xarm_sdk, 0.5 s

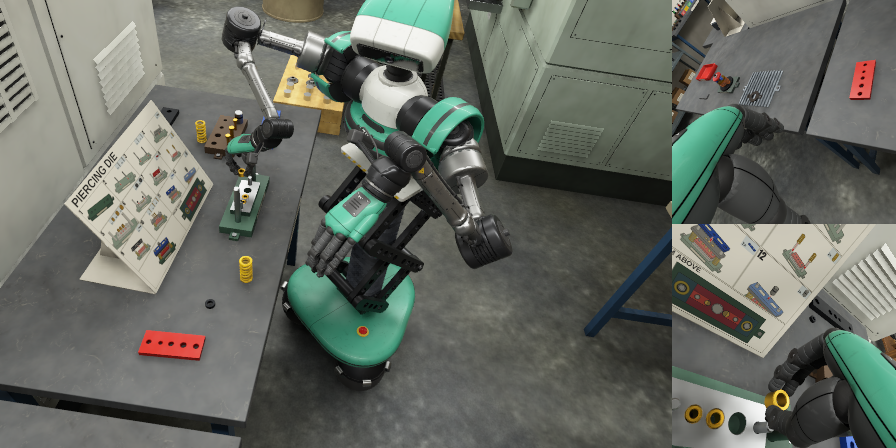R 400 -188 964, -8 -12 -99, 50 -86 6, 13, tips 15 30 124, 23 56 125, 6 60 125, -10 43 56, -22 42 51. L 500 339 1189, 0 0 -100, -100 0 0, 96, tips 15 12 123, 21 -106 124, 4 -106 125, -13 -107 122, -28 -104 102. Base. Camera 930 758 1849, -50 -50 -70, -78 62 11
right.set_servo_cartesian([399.8, -188.0, 964.1, 176.3, 7.4, 29.8])
right.set_gripper_position(117)
right.move_thumb(15.0, 29.9, 123.9)
right.move_index(23.5, 56.1, 124.9)
right.move_middle(6.2, 60.1, 125.1)
right.move_ring(-9.8, 42.8, 55.6)
right.move_little(-22.0, 42.0, 50.8)
left.set_servo_cartesian([500.0, 338.9, 1188.7, 179.9, -0.2, -89.9])
left.set_gripper_position(850)
left.move_thumb(15.1, 12.0, 123.1)
left.move_index(21.1, -105.7, 124.2)
left.move_middle(4.0, -106.2, 125.3)
left.move_ring(-12.5, -106.9, 121.5)
left.move_little(-28.1, -104.4, 102.2)
base.move(0.0, 0.0, 0.0)

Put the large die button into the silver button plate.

right.set_servo_cartesian([392.1, -162.8, 926.0, 176.7, 7.1, 29.0])
right.set_gripper_position(0)
right.move_thumb(16.1, 43.5, 120.0)
right.move_index(22.5, 51.6, 123.3)
right.move_middle(5.9, 53.1, 122.1)
right.move_ring(-9.9, 42.3, 56.0)
right.move_little(-21.7, 42.0, 50.8)
left.set_servo_cartesian([499.7, 338.6, 1189.0, 179.9, -0.2, -89.9])
base.move(-0.1, 0.0, 0.0)
